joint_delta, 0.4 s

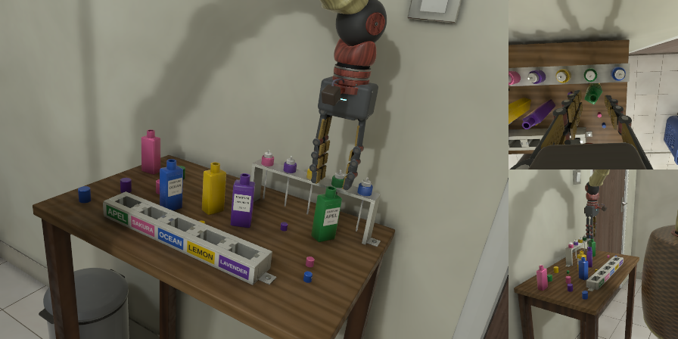R joints 20 55 16 61 0 47 -37, 735 -258 142, 0 0 -100, 28 -96 0, 46. Torso joints 400. Base. Camera 110 -671 433, 65 66 -38, 73 -68 9

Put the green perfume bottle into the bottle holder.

R500502500498500499500500
